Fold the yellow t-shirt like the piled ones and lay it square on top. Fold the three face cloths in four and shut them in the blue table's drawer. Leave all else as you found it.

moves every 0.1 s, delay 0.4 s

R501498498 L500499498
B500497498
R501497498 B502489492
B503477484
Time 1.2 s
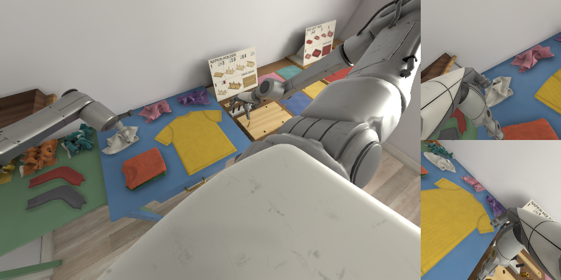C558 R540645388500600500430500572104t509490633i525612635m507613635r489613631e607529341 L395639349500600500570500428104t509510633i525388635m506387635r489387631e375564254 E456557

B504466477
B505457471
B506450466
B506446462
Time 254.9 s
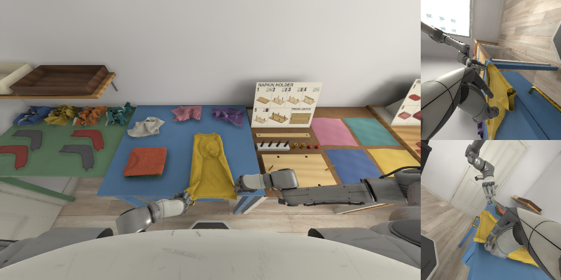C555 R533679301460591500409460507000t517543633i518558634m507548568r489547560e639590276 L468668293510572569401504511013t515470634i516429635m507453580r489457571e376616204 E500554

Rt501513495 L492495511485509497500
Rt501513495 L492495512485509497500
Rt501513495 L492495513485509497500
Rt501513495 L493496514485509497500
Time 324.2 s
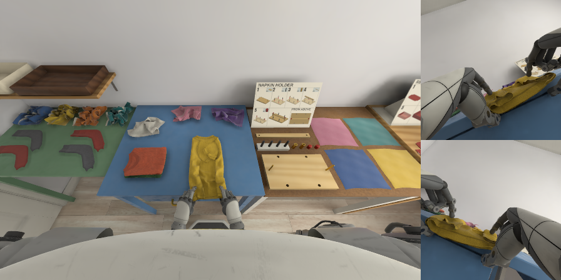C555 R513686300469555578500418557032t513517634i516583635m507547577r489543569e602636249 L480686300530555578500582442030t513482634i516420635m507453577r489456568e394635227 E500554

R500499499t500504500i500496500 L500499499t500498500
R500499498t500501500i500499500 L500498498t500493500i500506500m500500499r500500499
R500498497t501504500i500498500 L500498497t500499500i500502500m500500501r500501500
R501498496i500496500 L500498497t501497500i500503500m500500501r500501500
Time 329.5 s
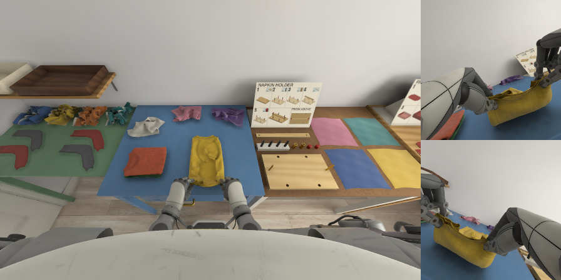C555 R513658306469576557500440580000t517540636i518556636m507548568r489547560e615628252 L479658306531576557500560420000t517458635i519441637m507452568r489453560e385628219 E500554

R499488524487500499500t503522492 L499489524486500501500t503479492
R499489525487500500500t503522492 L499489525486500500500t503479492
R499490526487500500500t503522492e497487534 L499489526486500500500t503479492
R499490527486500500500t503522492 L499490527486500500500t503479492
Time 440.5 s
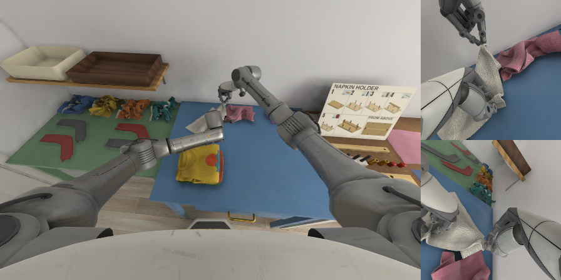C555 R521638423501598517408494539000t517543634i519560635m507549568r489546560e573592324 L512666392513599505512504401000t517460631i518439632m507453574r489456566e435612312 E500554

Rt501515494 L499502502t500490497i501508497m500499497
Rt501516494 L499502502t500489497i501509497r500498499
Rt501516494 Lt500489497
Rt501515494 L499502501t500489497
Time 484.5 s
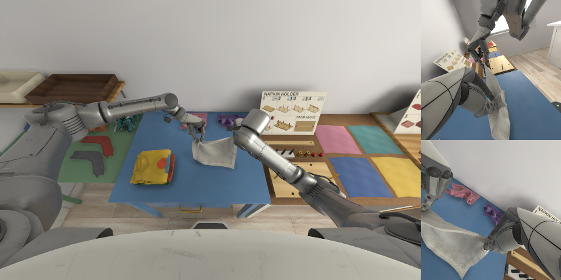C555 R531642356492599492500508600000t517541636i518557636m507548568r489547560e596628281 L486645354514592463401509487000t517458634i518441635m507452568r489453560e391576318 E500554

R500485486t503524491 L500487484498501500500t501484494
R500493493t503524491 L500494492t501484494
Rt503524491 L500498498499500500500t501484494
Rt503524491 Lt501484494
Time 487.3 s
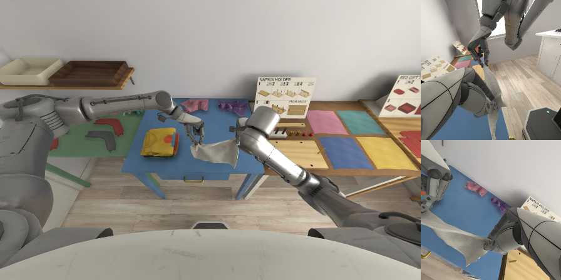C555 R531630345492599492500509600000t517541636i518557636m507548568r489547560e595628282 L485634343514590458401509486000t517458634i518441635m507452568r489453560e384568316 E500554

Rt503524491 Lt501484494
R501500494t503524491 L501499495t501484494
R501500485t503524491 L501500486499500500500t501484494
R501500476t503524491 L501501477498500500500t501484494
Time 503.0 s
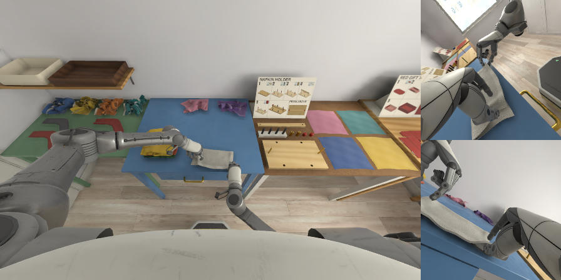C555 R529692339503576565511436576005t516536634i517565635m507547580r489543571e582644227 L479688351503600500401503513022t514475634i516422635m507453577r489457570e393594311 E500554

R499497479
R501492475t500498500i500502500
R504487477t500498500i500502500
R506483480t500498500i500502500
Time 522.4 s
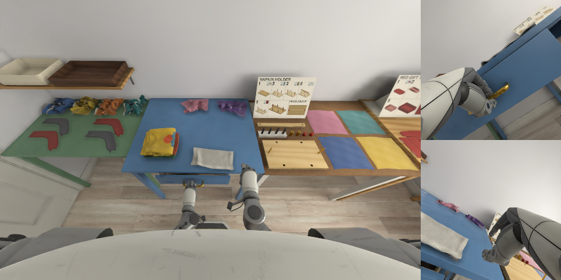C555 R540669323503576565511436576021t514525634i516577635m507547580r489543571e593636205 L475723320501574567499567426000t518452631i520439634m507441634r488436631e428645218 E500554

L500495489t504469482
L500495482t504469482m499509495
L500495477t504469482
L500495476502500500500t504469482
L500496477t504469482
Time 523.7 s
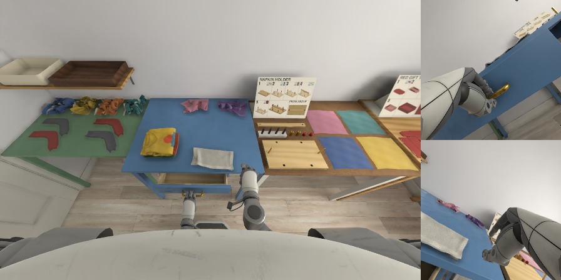C555 R540670323503576565511436576021t514525634i516577635m507547580r489543571e593636206 L475723305500573568499568427000t518452631i521439635m506441634r488436631e427642209 E500554

L500497476t503470483
L501497477t503470482
L501497477t503470482
L501497476t503470482
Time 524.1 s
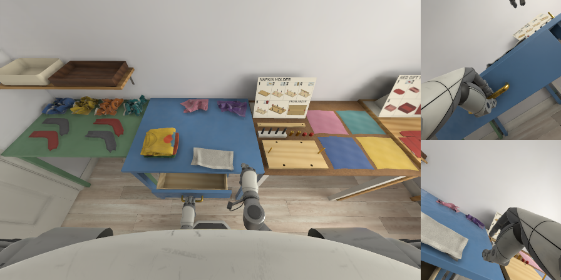C555 R540670323503576565511436576021t514525634i516577635m507547580r489543571e593636206 L474723297500573568499568427000t518452631i521439635m506441634r488436631e427641205 E500554

L501497476t503470483
L501497477t503470483
L501497476t503470483
L501497476t503470482
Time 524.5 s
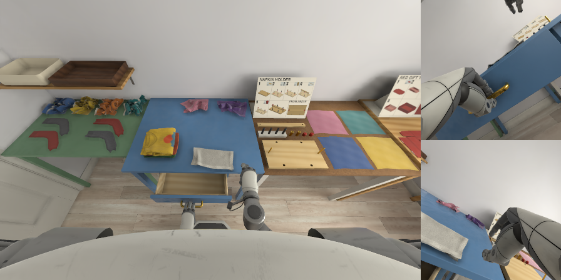C555 R540670323503576565511436576021t514525634i516577635m507547580r489543571e593636206 L474723290500573568499568427000t518451631i521439635m506441634r488436631e426639201 E500554

L501498476t503470482
L501498477t504470482i500522490m499510495
L501498477t503470483
L501497482t503470483
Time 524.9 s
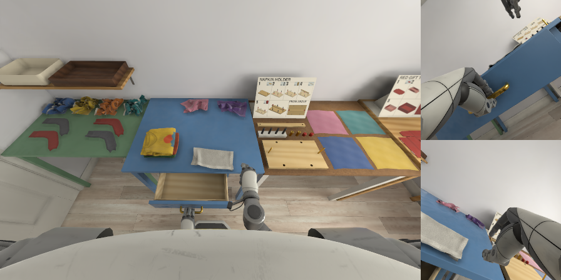C555 R540670323503576565511436576021t514525634i516577635m507547580r489543571e593636206 L474723282500573568499568427000t518451631i521439635m506441634r488436631e426638197 E500554

Lt503470483
Lt504470483i491519492
Lt504469483
Lt503473486i491517492m500506497
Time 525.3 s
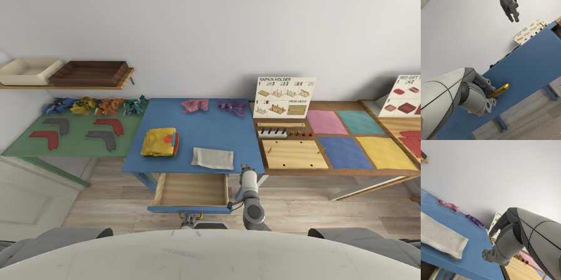C555 R540670323503576565511436576021t514525634i516577635m507547580r489543571e593636206 L474724275500573568500568427000t519450631i530441634m506443633r488437630e426636194 E500554

L502496494501501500500t501488495i495507497m500502499r500501500
Lt500499500i500501500m500501500e493499501
L501496494t500500499i503501499m500500499r500500499
Lt500500499i501501499m500500499r500500499
R500499499 Lt500499499m500500499r500499499
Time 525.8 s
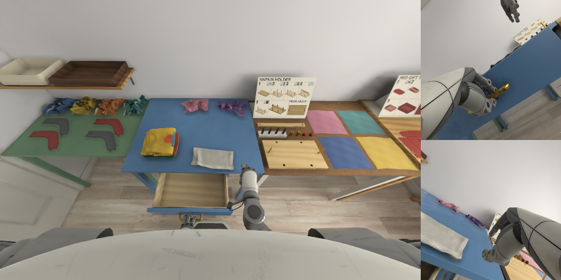C555 R540670323503576565511436576021t514525634i516577635m507547580r489543571e593636206 L474724275500573568500568427000t519451631i530442635m505444633r488438630e427636193 E500554

L501497495t500501500i499500499m500499499r500498500
Lt499506500i499496499m500495499r500495500
Lt498513501i497492499m500489499r500492500
Lt497519502i496488500m501485500r501490500
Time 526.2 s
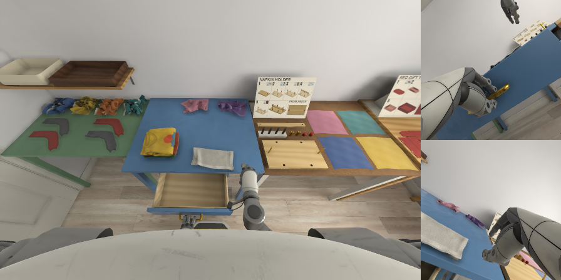C555 R540670323503576565511436576021t514525634i516577635m507547580r489543571e593636206 L474723274501572569500569428000t518454632i531439635m505442634r488436631e425636194 E500554

Lt498513502i494489500m501487500r500491501
Li496495501m501494501r500496501
Li498500501m500501501r500500501
Li500502501m500503501r500502500
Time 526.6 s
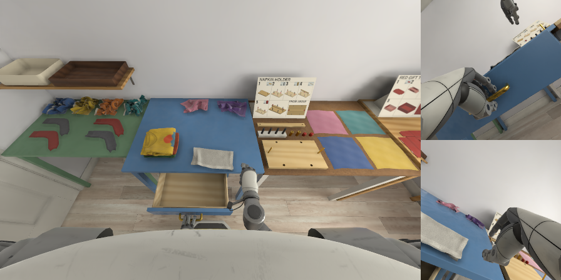C555 R540669323503576565511435576021t514525634i516577635m507547580r489543571e593636207 L474723274501572569500569428009t517459632i530434634m505434634r488431631e425636194 E500554

Li500502500r500503500
hold
hold
Le497501503
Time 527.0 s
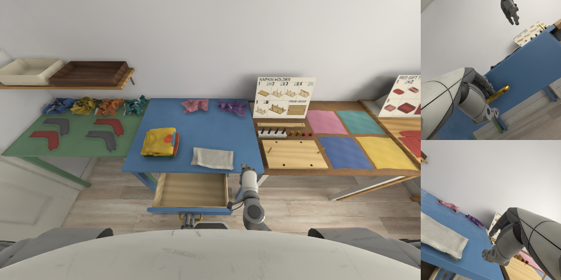C554 R540669324503576565511435575021t514525634i516577635m507547580r489543571e593636207 L474723274501572569500569428032t515472634i525425635m506424635r488423632e425636194 E500554

Le492502509
Le488503513
R498499502499497499500 L499499500t500501500i500499500m500499500r500499500e489503511
R496499505497491498500 L499497498e492500504
R493499508495487497500t500499500i500501500 L499494496499499500500t500502500i500498500r500498500e495497497
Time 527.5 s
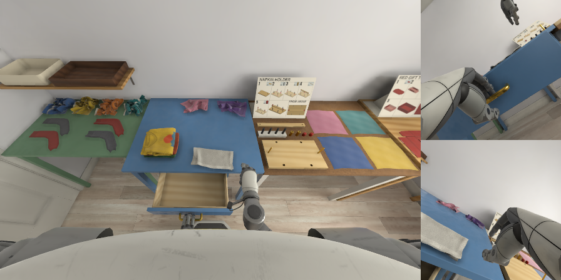C554 R540669324503576565511435575021t514525634i516577635m507547580r489543571e592636207 L474723274501572569500569428030t515472634i525426635m506426635r489426632e424636194 E500554

R491499511495485497500 L499492496m500499500e495495493
R490499513495484497500 L498489497t500502500i500498500m500498500r500498500
R489499514494484496500 L497486498
R487499514494485496500 L496485499499501500500t500502500i500498500r500498500
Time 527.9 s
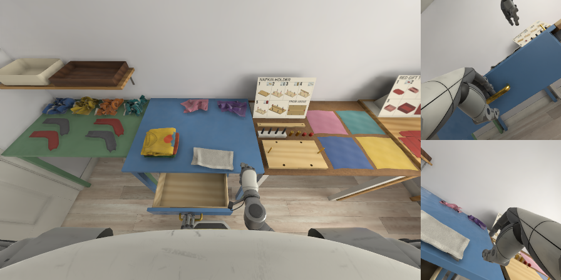C555 R539669324500577563506437577021t514525634i516577635m507547580r489543571e595636208 L474722273501572569500569428032t515473634i525426635m506425635r489425632e421637198 E500554

R488498513494485496500 L495486500498503500500t500501500i500499500m500499500
R490499512494485496500 L493486501498505500500t500501500i500499500m500499500r500498500
R490500512494485495500 L490484500497506500500t500501500i500499500m500499500
R489502513493485495500 L487482501497506500500t500502500i500498500m500498500
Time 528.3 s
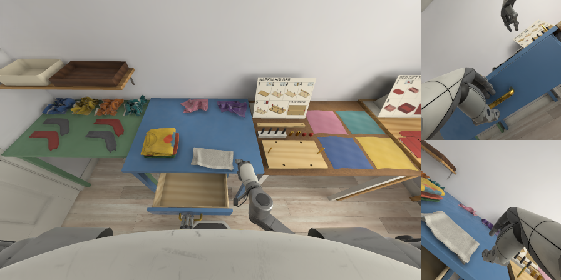C554 R535670329491582556485443581022t514524634i516577635m507547580r489543571e603634219 L473718272500573568500568427035t514475634i525424635m506423635r488423632e417635194 E500554

R488502514493486495500 L484479501497506500500i500499500
R487502514493486495500e518477557 L482478501497507500500t500502500i500499500r500499500e466482497
R487502514493485495500 L480476501498507500500i500499500m500499500e464480499
R487503515493485495500 L478476502498507500500i500498500m500499500r500498500e465479500
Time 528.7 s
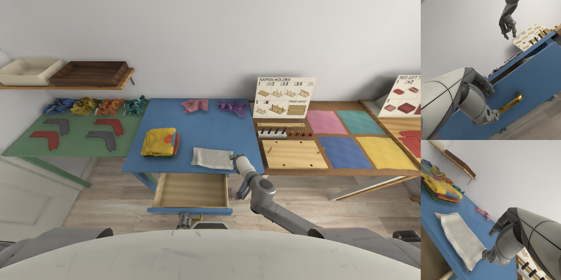C555 R530670334485587546464452580022t514524634i516577635m507547580r489543571e614630236 L471712272504576565495565424038t514476634i525422635m506422635r488421632e409630191 E500554

R487504515493485495500 L477477502497506500500t500501500m500499500e466477501
R487504513494485495500 L476478502497506501500t500502500m500498500r500498500e466476504
R488504512494485496500 L476479502497507501500i500499500m500499500
R488504512494486496500 L474481503496508501500m500499500
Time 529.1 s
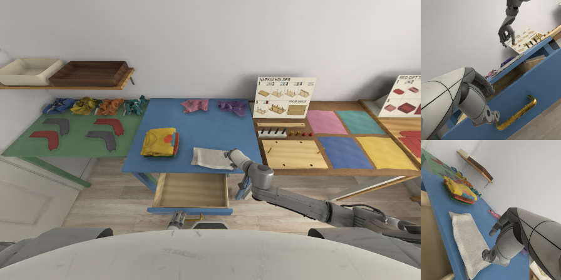C555 R524672340483593534444463574022t514524634i516577635m507547580r489543571e621621260 L464703272509579561488562422041t514478634i525421635m506421635r488420632e395622189 E500554

R488505511495487495500 L472482506495510502500
R488506510496487496500 L470483510494511504500t500501500i500499500m500499500r500499500
R489507509497488497500 L470484514494511504500
R490507508497489497500 L471485515494511503500
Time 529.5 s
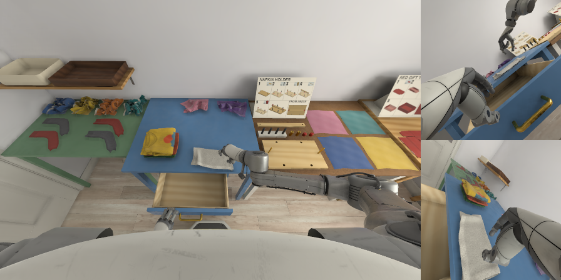C555 R519674345484596522426474562022t514524634i516577635m507547580r489543571e621610282 L454693273514582556479558421045t514479634i525419635m506419635r488418632e381612190 E500554

R491507507497490497500 L471486517494510503500
R492506506498491497500 L471488518495509503500
R492507505498492497500 L472489518495509503500
R492507505498492497500 L472490518495508503500t500501500i500499500m500499500r500499500
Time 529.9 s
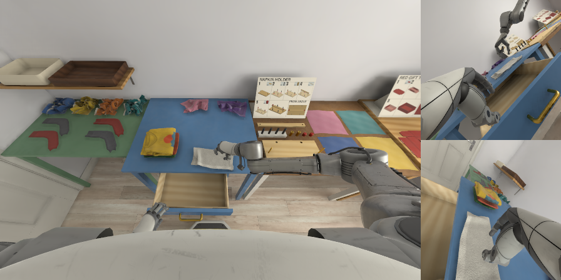C555 R514677350487598513415482549022t514524634i516577635m507547580r489543571e617599298 L442687276518587546465549420046t514480634i525418635m507418635r488418632e365599199 E500554

R493507505498492497500 L472490519495507503500
R494507505498492498500 L472490519496507503500
R494508504498492498500 L472490519496508503500
R494508504498493497500 L472491519496508502500
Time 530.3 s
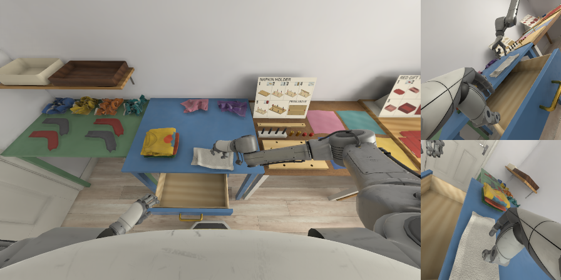C555 R511681352490599508408487537022t514524634i516577635m507547580r489543571e610592309 L430682283520591536452541423047t513480634i525418635m507418635r488417632e353584214 E500554

R494507504498493497500 L472492519496507502500
R494507503498493498500 L472492519496506503500t500501500i500499500m500499500r500499500
R494507503498493498500 L472492520496506503500
R496506503499495498500 L478493516497506502500
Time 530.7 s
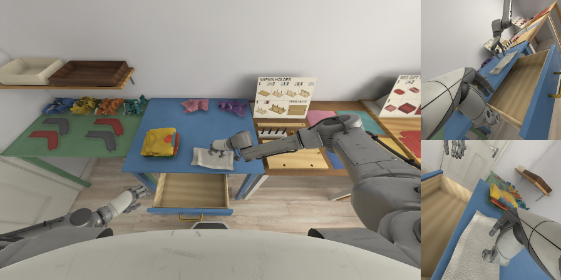C555 R508685354492600504404491526022t514524634i516577635m507547580r489543571e601586318 L418678291519594528442534426048t513481634i525417635m507417635r488416632e347572226 E500554

L488496507
R501500499500499500500
R501499498
hold
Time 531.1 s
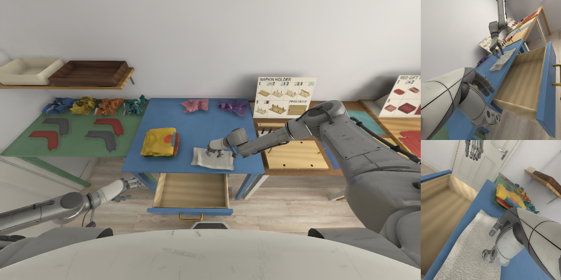C555 R505689356496600501401496516022t514524634i516577635m507547580r489543571e590580325 L406675300519596520433527431049t513482634i525417635m507416635r488416632e346565229 E500554

hold
R501504499t500498500i500502500
R501508498t500497500
R502511498t499496500i500504500
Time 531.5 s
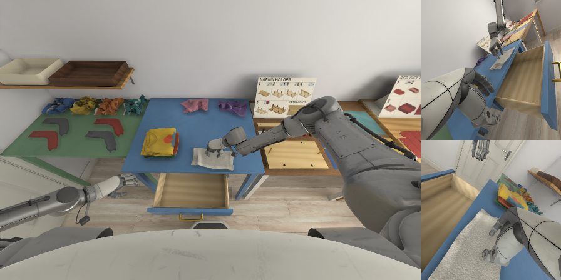C555 R504689357496600501401496514022t514524634i516577635m507547580r489543571e587579327 L403674302518597518431526432050t513482634i525416635m507416635r488416632e346567226 E500554

R502509499
R501506499
hold
hold
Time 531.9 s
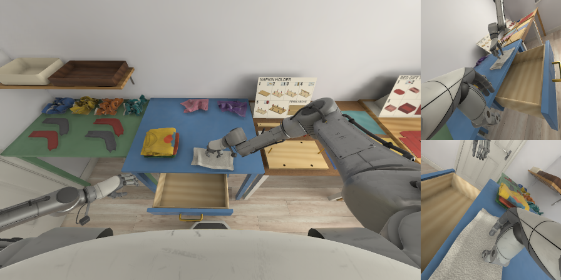C555 R504691356497600500401497514024t514523634i516579635m507547580r489543571e587580326 L403674302518597518431526432050t513482634i525416635m507416635r488416632e346567226 E500554

hold
hold
R501500499
Rt500499501
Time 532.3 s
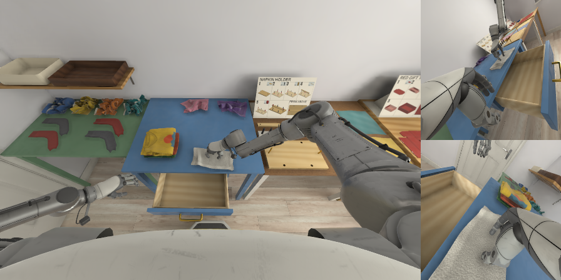C555 R505694356497600500401496514028t514520634i516581635m507547580r489543571e586583326 L403674302518597518431526432050t513482634i525416635m507416635r488416632e346567226 E500554

R501501499
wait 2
Rt500501500
Rt501507499i501495500m500500499r500500499
R501501499t501512498i501489499m500500496r500500497
Rt501514497i501487498
Rt501514497i501487497m500500497r500500497
Rt500508499i500494499m500500497r500500497
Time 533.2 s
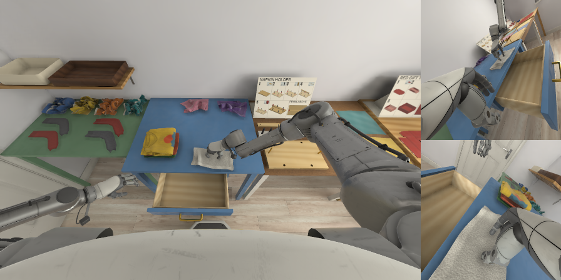C555 R505694356497600500401497514027t514521634i516581635m507547580r489543571e586583326 L403674302518597518431526432050t513482634i525416635m507416635r488416632e346567226 E500554

R501500499t499501500i499500500m500500497r500500497
R501501499t499498501i499502501m500500497r500500497
Rm500500497r500501498
Rt499497501i500503501m500500499
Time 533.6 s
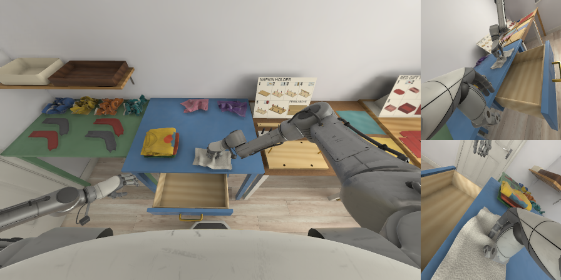C555 R505695356497600500401497514006t516535632i518568633m507547576r489543568e586583326 L403674302518597518431526432050t513482634i525416635m507416635r488416632e346567226 E500554

Rt499496501m500500501r500501501
Rm500500503r500500502
R501501499i499502501m500500503r500500503
Ri499502501m500500503r500500503
Rt499496502
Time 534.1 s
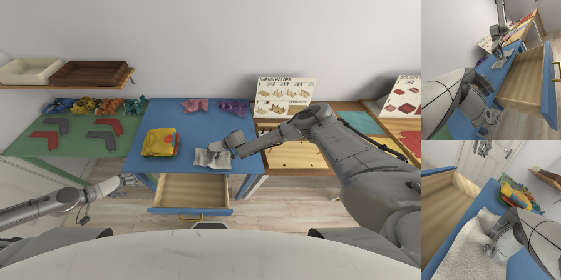C555 R504695356496600500401496514007t516535632i517569634m507547572r489544564e586584326 L403674302518597518431526432050t513482634i525416635m507416635r488416632e346567226 E500554

R502502499t499494502i500503501m500500502r500500502
Rt499492501i500504500m500500502r500499503
R502501499t499491501i500505500m500499503r500499503
Rt498490501m500500502
